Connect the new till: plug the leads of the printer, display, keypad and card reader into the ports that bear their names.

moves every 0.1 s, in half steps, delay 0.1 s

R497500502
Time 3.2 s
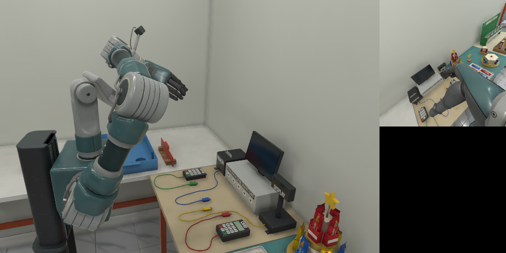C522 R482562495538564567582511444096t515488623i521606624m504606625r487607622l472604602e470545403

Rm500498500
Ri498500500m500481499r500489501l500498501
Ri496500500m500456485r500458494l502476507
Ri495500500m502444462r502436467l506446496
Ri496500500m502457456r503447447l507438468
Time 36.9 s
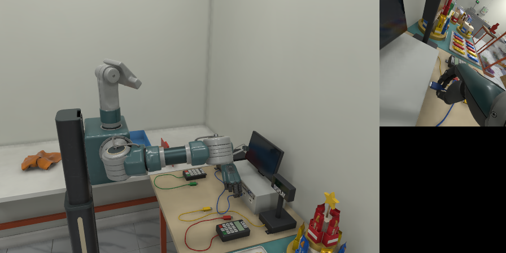C522 R555690521514599501516499401012t516533624i524561626m506558625r490543556l478541551e523612473

hold
R499498503502500499500
R503498505
R505498504
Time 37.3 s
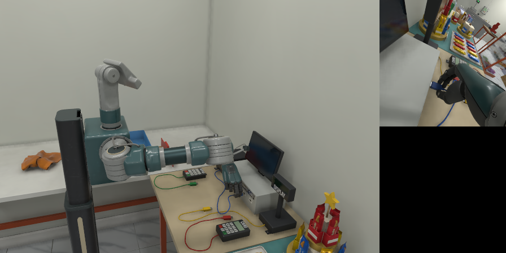C522 R556690521514599502516500401012t516533624i524561626m506558625r490543556l478541551e523612473

R505500504
R505500504
R505498504t502509497i499492497l500501500
Rt503511497i499491497m500498499
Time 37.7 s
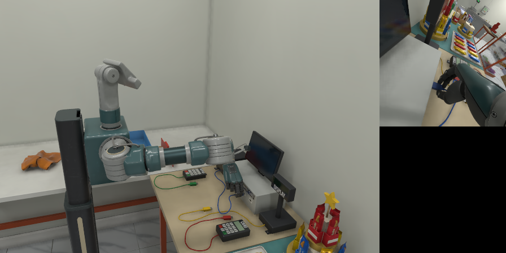C522 R556690521514599502516500401011t515533624i524561626m506558625r490543556l478541551e523612473

hold
Rt503510497
hold
Rt504512496i498490496m500497499
Rt504518494i498488495m500495498
R502500503i498487495
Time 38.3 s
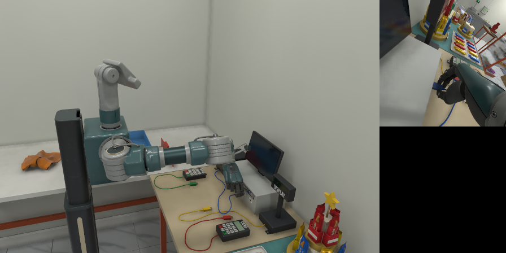C522 R556690521514599502516500401011t515534624i524560625m506558625r490543556l478542551e523612474

R505498504t504519493m499493497
R506498505t502519493i498489496m499492496
R506498505
R506498505
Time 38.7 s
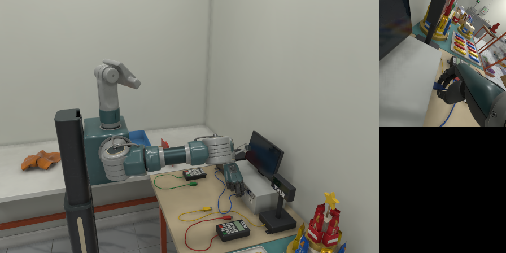C522 R557690522514599502516500401010t513534624i524561625m505558624r490543556l478542551e523613474

R506498505
R506498505502500499500
hold
hold
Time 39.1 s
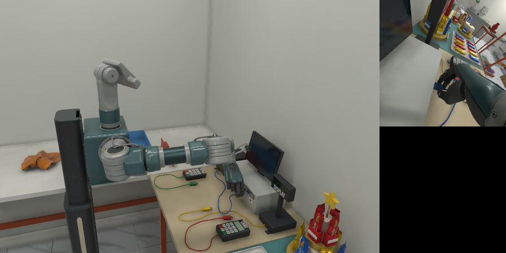C522 R557690522513599502515500401010t513535624i524561625m505558624r490543556l478542551e523613474

R507498507
R511498509
R514496510
R515496511
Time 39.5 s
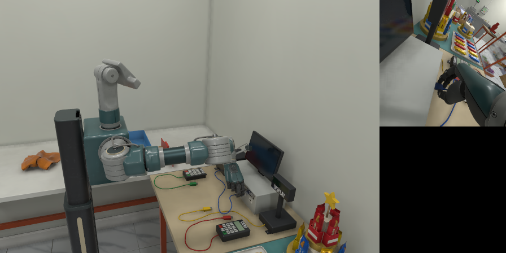C522 R558690522513599502515500401010t512535623i524561625m505559625r490543556l478542551e523613475

R516496513
R519496514
hold
hold
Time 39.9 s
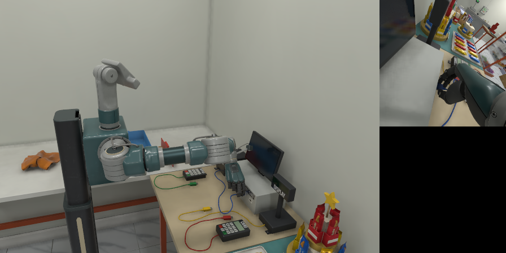C522 R559690523512599501515499401010t512536623i525562626m505560625r490543556l478542551e523614476

hold
R503496505t505516495i498488497m501491497
R496496501t504513496i498489497m501492497
R493496497t504512496i498490497m501493497
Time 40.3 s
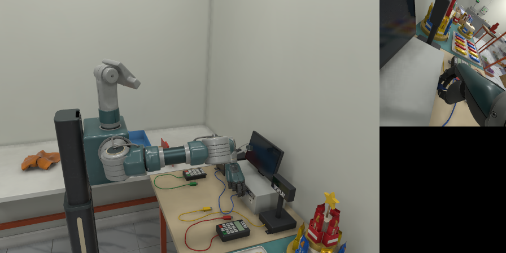C522 R558690522513599502515500401010t513535624i525562626m506559625r490543556l478542551e523613475

R491498497t503511496m500493497
Rt503511497i498491497m500494498
Rt502511497
Rt502510497m500495498
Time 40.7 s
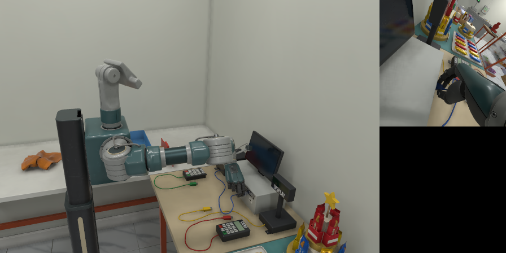C522 R558690522514599502516500401011t514534624i525561626m506558625r490543556l478542551e524613474

Ri498492498
Rm500496498
Rt501506498i498496498m500499499r500499502l501499501
Rt501497499i499503499m500506500r500496504l501498505
Rt500492500i500507499m500510500r500498508
Rt500491501i500507500m500510501r500499507
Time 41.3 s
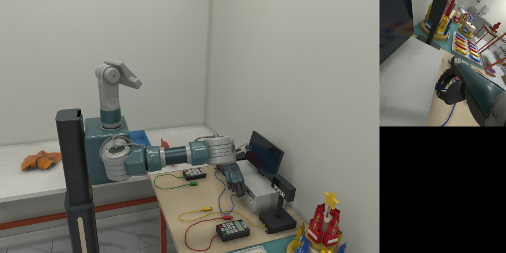C522 R558690522514599503516500401017t515531624i524564625m506563625r490540560l478540555e523613474

Rt500493501i500506500r500500505
Ri500502500l500500502
Rr500500502
Rr500500501
Rl500500501
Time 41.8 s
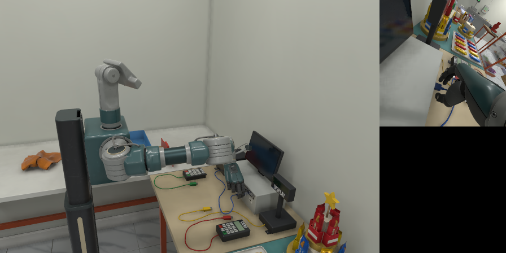C522 R558690522514599502516500401030t515524625i524569625m506569625r490540566l478540558e523613474

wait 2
R496496501l501499501
R492482498
R485468496
R471460493502496492500
R456460489503490483500
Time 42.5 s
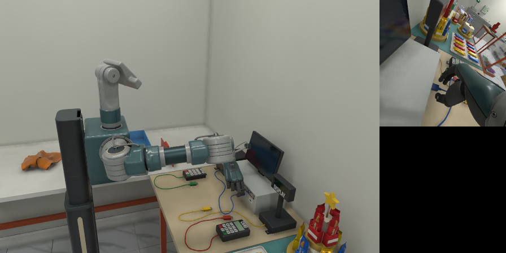C522 R556685521515599503516500401030t515524625i524569625m506569625r490540566l479539559e523609471

R448466485506488477500
R447476483507486475500
R454484486506486477500
R460488489505490482500
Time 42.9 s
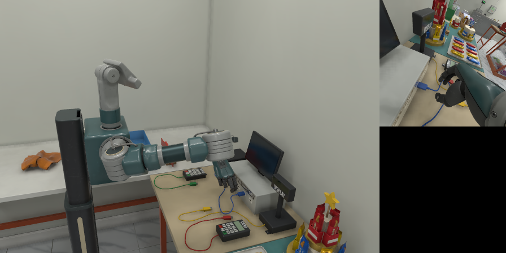C522 R546679518531595509526501403030t515524625i524569625m506569625r490540566l479539559e522602463

R471492493504494488500
R481496496502496492500
R490498500
R496498501
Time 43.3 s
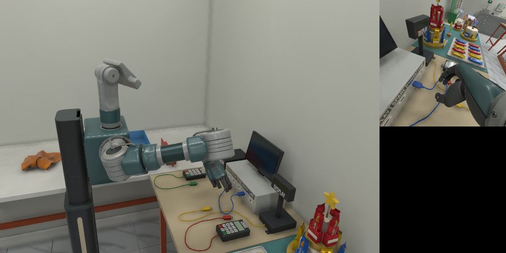C522 R541677516539591513530501405030t515524625i524569625m506569625r490540566l479539559e522601462

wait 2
Rt500499500i500502501m500499499
Rt500492501i499511502m499491494
Rt500479502i496524502m499478478
Rt500469500i492531499m499477462
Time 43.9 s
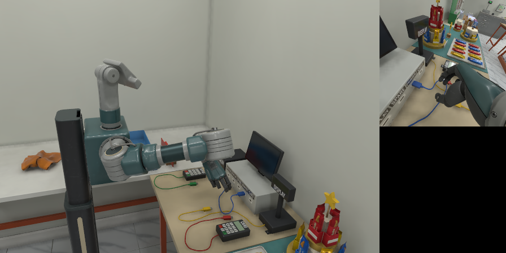C522 R541677516539591513530501405034t515520625i524575627m506564622r490540566l479539559e522601462

Rt500471497i492526496m499485461
Ri494515496m500495474
Rm501500488
Rm501499494
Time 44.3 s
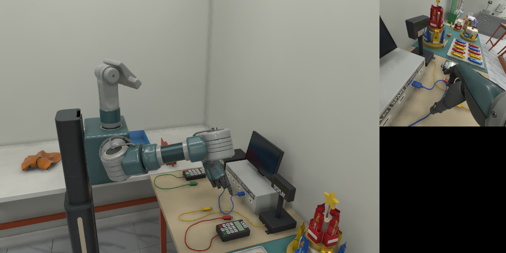C522 R541677516539591513530501405070t515489623i516605624m505544580r490540566l479539559e522601462

Rm501500496
hold
R490502500t500510502i499495502
R477508494t500516502i499489502
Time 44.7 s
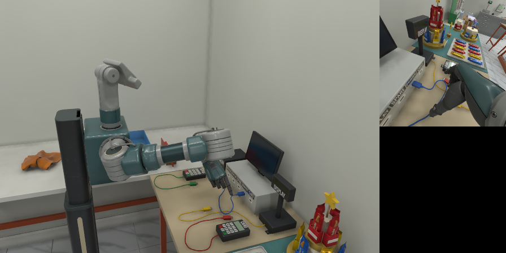C522 R541677516539591513530501405072t515488623i515606624m506544575r490540566l479539559e522601462

R456516489501502497500t500516501i500489502e500500507
R436524481501504497500t500511500i500490500e496484522
R422528479499506498500t500509499e498490528
R416532478499506498500t500512500
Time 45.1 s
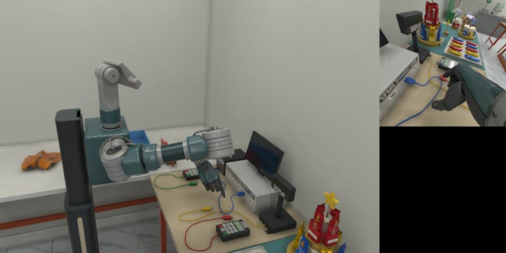C522 R530682513540591512528500404047t515506625i515590627m506544575r490540566l479539559e522600466

R424530478499506498500t500513500i500495499
R435526480500504500500t500512500i500490500
R451518485500502500500t500509500i500489500e498502526
R468512493t500507500i500489500e495486528
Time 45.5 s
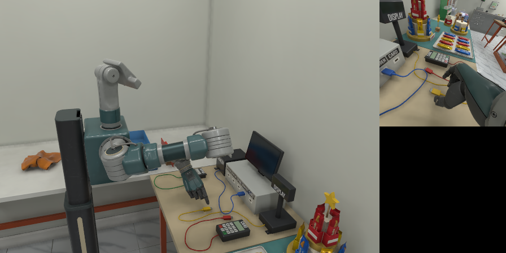C522 R515688508541590511525500403029t515519624i515583626m506544575r490540566l479539559e522604471

R482506498t500501500i500488500e495488518
R490502500t500502500i500494500
R494500499i500494500
Rt501504499i501496499m500500499
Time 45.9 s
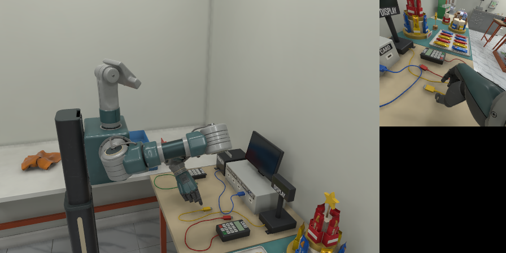C522 R512689508542590511525500403020t515523625i515572626m506544575r490540566l479539559e522602474

Rt500501500i500497500m500499500
hold
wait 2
Rm500501500
R503506501
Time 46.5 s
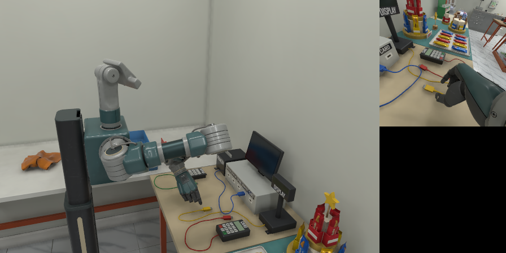C522 R512689507542590511525500403017t515525625i515569626m506543574r490540566l479539559e522602474

R510516500
R516526501
R521536502500498500500
R521538502
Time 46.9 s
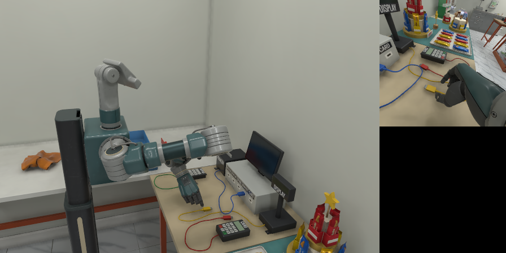C522 R515693507541590511525500403017t515525625i515569626m507544574r490540566l479539559e522606474

R517534503500498500500
R511526502
R504518502
R501510502
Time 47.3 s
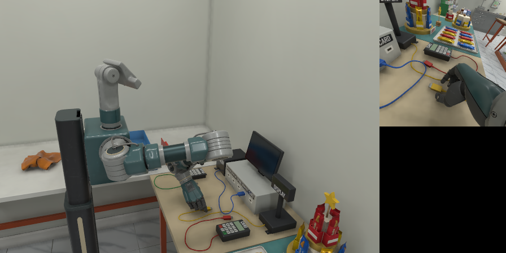C522 R518700508541590511526500404017t515525625i515569626m507544574r490540566l479539559e523610474

hold
hold
hold
Rt500505500i500494500
hold
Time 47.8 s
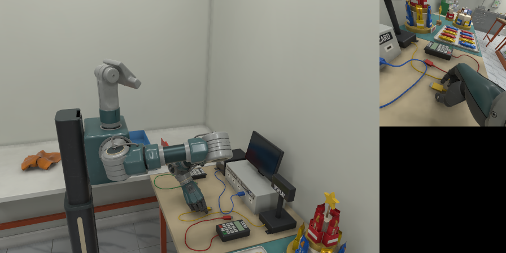C522 R519701508541590511526500404016t515525625i515568626m507544574r490540566l479539559e523610474

Rt500506500i500493500
Rt500505500i501493500
R498500501t500505500i501493500
Rt499505500i501493500
